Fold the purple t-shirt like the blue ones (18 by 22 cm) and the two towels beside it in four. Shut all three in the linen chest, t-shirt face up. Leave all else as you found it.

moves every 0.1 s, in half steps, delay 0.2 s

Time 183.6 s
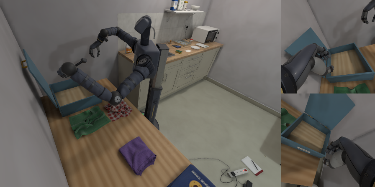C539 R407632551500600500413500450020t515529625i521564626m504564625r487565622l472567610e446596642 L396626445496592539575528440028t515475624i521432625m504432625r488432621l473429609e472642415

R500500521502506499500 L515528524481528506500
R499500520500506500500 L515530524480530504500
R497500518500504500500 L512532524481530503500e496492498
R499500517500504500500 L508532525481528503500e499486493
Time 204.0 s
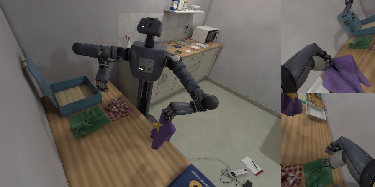C539 R457632427500600500506500400020t515529625i521564626m504564625r487565622l472567610e393598501 L547627370453588498588547504000t517459625i522445627m503450627r488453622l472451609e614636432

hold
hold
hold
hold
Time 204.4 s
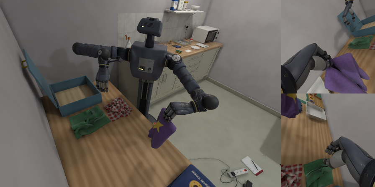C539 R457632427500600500506500400020t515529625i521564626m504564625r487565622l472567610e393598501 L547627370453588498588547504000t517459625i522445627m503450627r488453622l472451609e614636432

hold
hold
hold
hold
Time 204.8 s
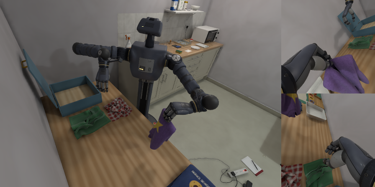C539 R457632427500600500506500400020t515529625i521564626m504564625r487565622l472567610e393598501 L547627370453588498588547504000t517459625i522445627m503450627r488453622l472451609e614636432

hold
hold
hold
hold
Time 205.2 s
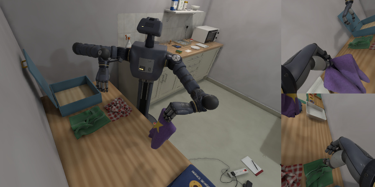C539 R457632427500600500506500400020t515529625i521564626m504564625r487565622l472567610e393598501 L547627370453588498588547504000t517459625i522445627m503450627r488453622l472451609e614636432

hold
hold
hold
hold
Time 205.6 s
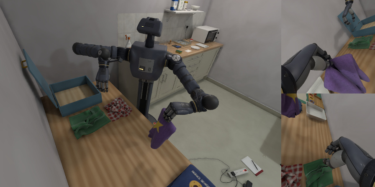C539 R457632427500600500506500400020t515529625i521564626m504564625r487565622l472567610e393598501 L547627370453588498588547504000t517459625i522445627m503450627r488453622l472451609e614636432

hold
hold
hold
hold
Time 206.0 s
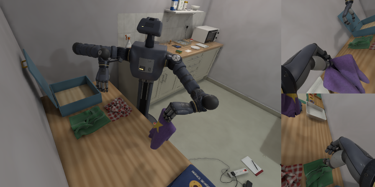C539 R457632427500600500506500400020t515529625i521564626m504564625r487565622l472567610e393598501 L547627370453588498588547504000t517459625i522445627m503450627r488453622l472451609e614636432

L497500508500496500500
L491500521502490499500
L486500530502484499500
L485500537500480497500
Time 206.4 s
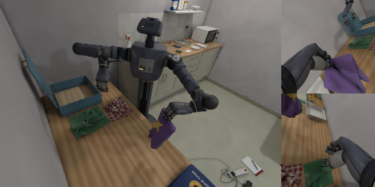C539 R457632427500600500506500400020t515529625i521564626m504564625r487565622l472567610e393598501 L547628370453588498588547505000t517459625i522445627m503450627r488453622l472451609e615637432

L483502541500478497500
L483504541502478499500
L482504540502480499500
L480506538502480499500
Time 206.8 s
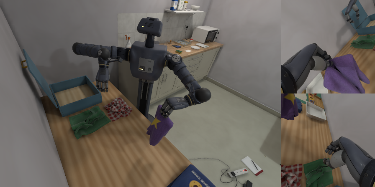C539 R457632427500600500506500400020t515529625i521564626m504564625r487565622l472567610e393598501 L543628379456589491587545520000t517459625i522445627m503450627r488453622l472451609e623642439

L482506537502478499500
L483506538503478497500
L482506537502480499500
L480508535502480499500
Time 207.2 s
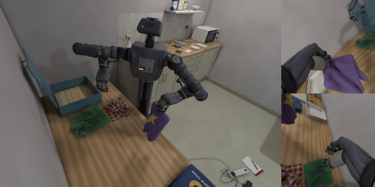C539 R457632427500600500506500400020t515529625i521564626m504564625r487565622l472567610e393598501 L539629386459590485584544533000t517459625i522445627m503450627r488453622l472451609e627643442

L480510535502478496500
L480510535502478496500
L480510535502478499500
L479510534502478499500
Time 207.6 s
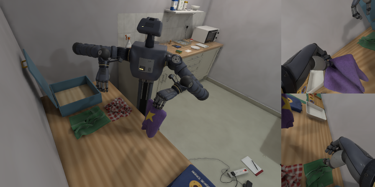C539 R457632427500600500506500400020t515529625i521564626m504564625r487565622l472567610e393598501 L535631395464591479577541548000t517459625i522445627m504450627r488453622l472451609e630643445

L481512533502480496500
L479512531502480496500
L479512531502478499500
L478512532502478499500
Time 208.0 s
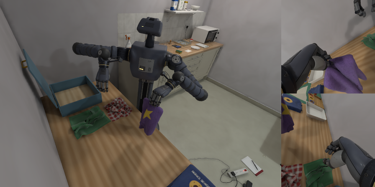C539 R457632427500600500506500400020t515529625i521564626m504564625r487565622l472567610e393598501 L531634401469592475570540559000t517459625i522445627m504450627r488453622l472451609e628645444

L477512531502478496500
L477512528502478496500
L477514528503480497500
L477516531503480497500
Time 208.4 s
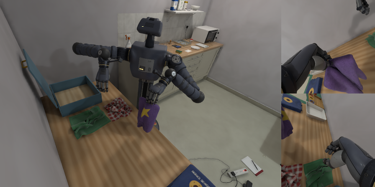C539 R457632427500600500506500400020t515529625i521564626m504564625r487565622l472567610e393598501 L526637409476593471558538572000t517459625i522445627m504450627r488453622l472451609e617648438

L475518532505480496500
L473520534506480498500
L472522532506480498500
L474524531506480498500
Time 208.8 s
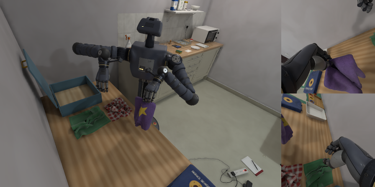C539 R457632427500600500506500400020t515529625i521564626m504564625r487565622l472567610e393598501 L521641415482594470547534581000t517459625i522445627m504450626r488453622l472451609e604650434

L475526529506480498500e443502489
L477528528506480498500e461462473
L480530523505480496500e482410455
L486532515505480496500e488392455
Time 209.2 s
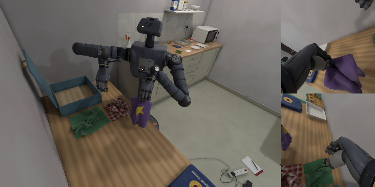C539 R457632427500600500506500400020t515529625i521564626m504564625r487565622l472567610e393598501 L515647422488595472534530589000t517459625i522445627m504450626r488453622l472451609e592648430

L494536505509482498500e489434475
L496538498510488496500e493482492
L495538488509494498500e504494499
L496540480510498499500e516490500
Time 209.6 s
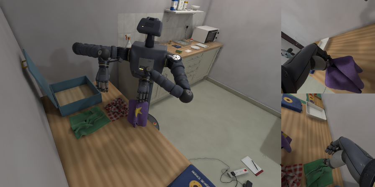C539 R457632427500600500506500400020t515529625i521564626m504564625r487565622l472567610e393598501 L513655425494597475522526594000t517458625i522445627m504450626r488453622l472451609e590634424

L496540474510500499500e520496501
L495538473509500498500
L495536470509500498500
L494536468511500498500
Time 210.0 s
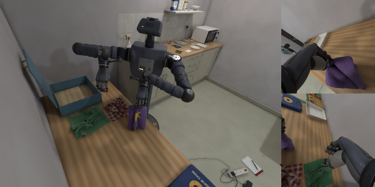C539 R457632427500600500506500400020t515529625i521564626m504564625r487565622l472567610e393598501 L512663420496598482520519596000t517458625i522445627m504450626r488453622l472451609e593633424

L494534468511500498500
L494532468510500499500
L492532467510500499500
L493532464511500498500
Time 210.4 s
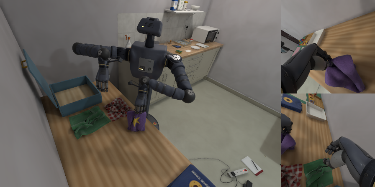C539 R457632427500600500506500400020t515529625i521564626m504564625r487565622l472567610e393598501 L510671414498599490520510597000t517458625i522445627m504450626r488453622l472451609e595636426

L493532464511500498500
L493530464509500498500e497500500
L493530464509500498500
L491530465511500498500
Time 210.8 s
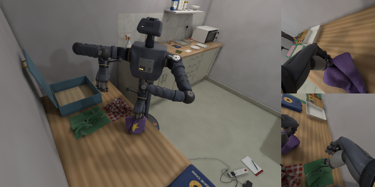C539 R457632427500600500506500400020t515529625i521564626m504564625r487565622l472567610e393598501 L509679406500600499520501598000t517458625i522445627m504450626r488453622l472451609e595637426

L492532467511500498500
L492534467510500499500
L494534466507500499500
L495534467507500499500
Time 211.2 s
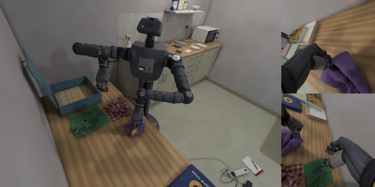C539 R457632427500600500506500400020t515529625i521564626m504564625r487565622l472567610e393598501 L507685399502600506520494598000t517458625i522445627m504450626r488453622l472451609e593638426

L494534468507500499500
L494534468507500499500
L492534470507500499500
L492536470509500498500
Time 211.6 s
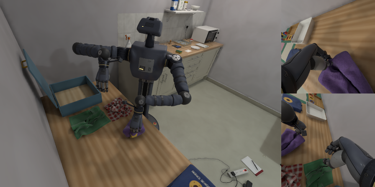C539 R457632427500600500506500400020t515529625i521564626m504564625r487565622l472567610e393598501 L506694391503599513520486597000t517458625i522445627m504451626r488453622l472451609e588641427

L494536468509500498500
L494534468506500498500e473502499
L494534468506500498500e472500501
L495534470507500499500e470504502
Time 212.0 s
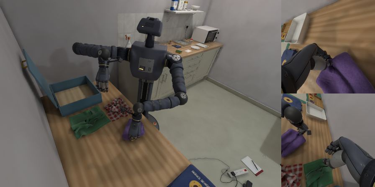C539 R457632427500600500506500400020t515529625i521564626m504564625r487565622l472567610e393598501 L504702384504598520520479596000t517458625i522445627m504451626r488453622l472451609e582643427

L495532473506500500500
L495528476504500499500
L496520483504500499500
L496514490
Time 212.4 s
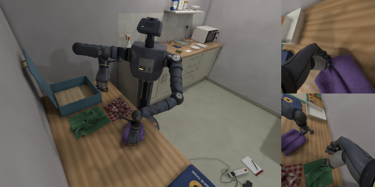C539 R457632427500600500506500400020t515529625i521564626m504564625r487565622l472567610e393598501 L503709379505597525520475595000t517458625i522445627m504451626r488453622l472451609e577643427

hold
L502502499
hold
hold
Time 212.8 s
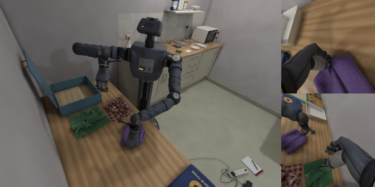C539 R457632427500600500506500400020t515529625i521564626m504564625r487565622l472567610e393598501 L502712376506596527520473594000t517458625i522445627m504451626r488453622l472451609e573644428

hold
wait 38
L499498498t504457474i497528486m502514492
Lt502473486i498516493m501504496r499492501l498494501
L500498497t499503498i499493499m500484501r499479502l498484501
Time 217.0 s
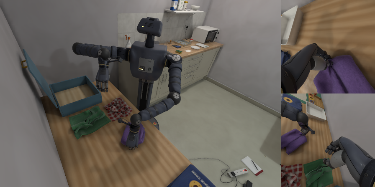C539 R457632427500600500506500400020t515529625i521564626m504564625r487565622l472567610e393598501 L502712376506596527520473594000t517458625i522445627m503451626r488453622l472451609e573644428

L500498497t498523500i499482498m500473501r500476501l499476500
L500498497t498527500i500480498m501477500r500478500l501481499
L500498497t499523500i500484499m501486498r501489498l501489499
L500498497t499508500i500494500m501496498l502493499
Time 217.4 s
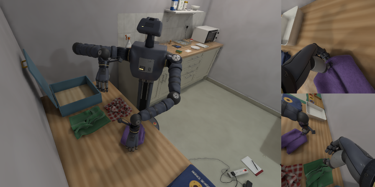C539 R457632427500600500506500400020t515529625i521564626m504564625r487565622l472567610e393598501 L502711375506596527520473594030t516474625i521430625m503428627r487429623l471429610e573644428

L499498498t500501500m500500499
L499498498i500502500l501497500
L500498497t500499500
L500498497t500499500i500501500
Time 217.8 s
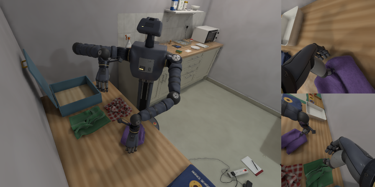C539 R457632427500600500506500400020t515529625i521564626m504564625r487565622l472567610e393598501 L502711375506596527520473594043t515482624i521424625m504425625r488424622l473423609e572644428

hold
hold
hold
R502512496t500496500i500505500m500505501r500504500l500504500 L498486501
R502526490t500490500i500511500m500511501r500511500l500511500 L497472500
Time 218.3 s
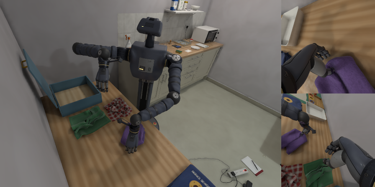C539 R457632427500600500506500400020t515529625i521564626m504564625r487565622l472567610e393598501 L502711374506596527520473594042t515482624i521425625m504425625r488424622l473422609e572643428

R504540483m500510500 L499458496
R504550478 L500448494
R507554475 L502448496500502500500
R509554474503498500500 L506454498500506500500
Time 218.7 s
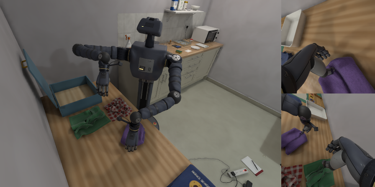C539 R458641423500600500506500400040t515519625i521575626m504575625r487575622l472578610e394601499 L502702374505596526520473594042t515482624i521425625m504425625r488424622l473422609e573640426

R510552472504496502500 L510458502498512501500
R512552471507496502500 L518458503496516501500e536478490
R514550470507496502500e517510462 L526460506496516501500
R514550467506494500500e518510463 L532462509497516503500
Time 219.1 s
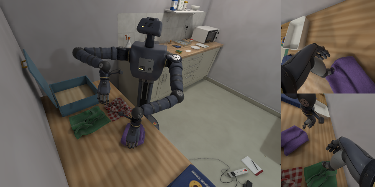C539 R460653417499600504508504400041t515519625i521575626m504575625r487576622l472578610e396605492 L504692374507597524528475593042t515482624i521425625m504425625r488424622l473422609e579636424

R514550467506494500500e518512466 L537464513497516503500
R517548467507496502500 L544468515496516501500
R517542464507496502500 L548470516497516503500e563486506
R517540467506494500500 L551472516498516501500
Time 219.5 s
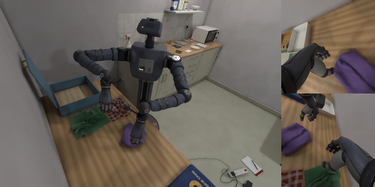C539 R462663411498600509511509401041t515519625i521575626m504575625r487576622l472578610e399607486 L511686376508598520538478590042t515482624i521425625m504425625r488424622l473422609e588634424

R516540470506494500500 L555478518497514500500
R515538471506496500500 L554482519498514501500
R513532473504498499500 L548486516498512501500
R513526475503498500500 L542490514498510501500
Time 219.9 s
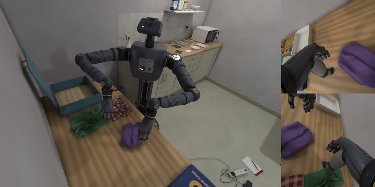C539 R467673403497599515516515402041t515519625i521575626m504575625r487576622l472578610e406610475 L524679380509598516550481585042t515482624i521425625m504425625r488424622l473422609e605631427

R508518482501498502500 L532492512498508501500
R506510489501498502500 L523496509
R503504495 L511498504
L501498502
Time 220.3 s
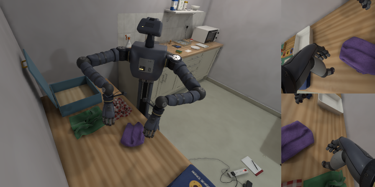C539 R469677399497599517517517403041t515519625i521575626m504575625r487576622l472578610e409612471 L531678383509599514555483582042t515482624i521425625m504425625r488424622l473422609e613631429

hold
hold
R503500500497494497500t500497500i500503500m500503500r500503500l500503500 L500500500498508501500t500504500i500496500m500496500r500496500l500496500
R506500498496484495500t500496500i500504500m500504500r500504500l500504500 L498500501497516505500
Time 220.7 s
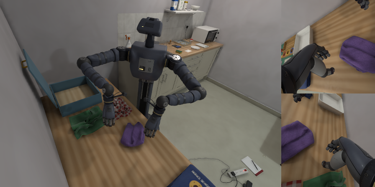C539 R469677399496598517517517403041t515519625i521575626m504575625r487576622l472578610e410613471 L532677383509599514554483582042t515482624i521425625m504425625r488424622l473422609e614631430

R512504495493476495500 L497504503495524507500
R515506495490470495500 L497506503494530508500
R516510494490466495500 L496510501495534510500
R516512491492466494500 L493514501495534510500
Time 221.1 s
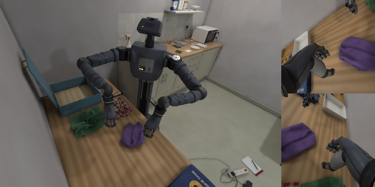C539 R471678398497599513531513406048t514515625i521579626m504579625r487580622l472582610e409614471 L531678383508599510566487574049t515485624i521421625m504421625r488421621l473419609e616631431

R518514490492468494500 L491516502495532510500
R518516490491468492500 L491518502495532510500
R519520491491466492500 L490520501494534508500
R519522489490466495500 L490522501494534508500e497510503
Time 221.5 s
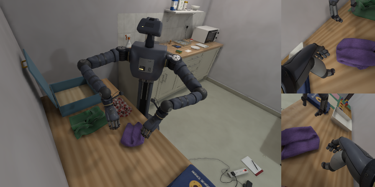C539 R475681395500600505557504418049t514515625i521579626m504579625r487580622l472582610e409619472 L529682383502600504585496552049t515485624i521421625m504421625r488421621l473419609e618635433

R521524487490466495500 L487524500494534511500e494514502
R521526487491466492500 L487524500494534511500e491518502
R519528489491466492500 L489526502495532510500
R521530487492466494500 L487528500495532510500
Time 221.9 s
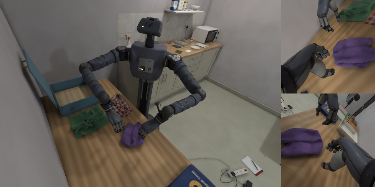C539 R479686393504600499575497434049t514515625i521579626m504579625r487580622l472582610e411623470 L526686383496600500595504531049t515485624i521421625m504421625r488421621l473419609e617637433

R522540486492468494500 L484536500496530511500
R524548485493470492500 L482542500498528510500
R519550486495474491500 L483542499499524508500
R515544487496478493500 L486536499499518508500
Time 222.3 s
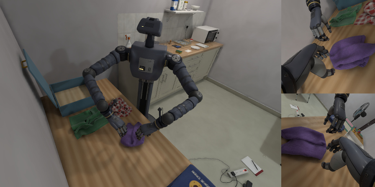C539 R485695389511599495589488457049t514515625i521579626m504579625r487580622l472582610e419635467 L522695383487599500599513505049t515485624i521421625m504421625r488421621l473419609e611644434

R511534491496484495500 L490526501500512506500
R509522495497490497500 L493518501500508503500
R506512498 L497510500498504501500
hold
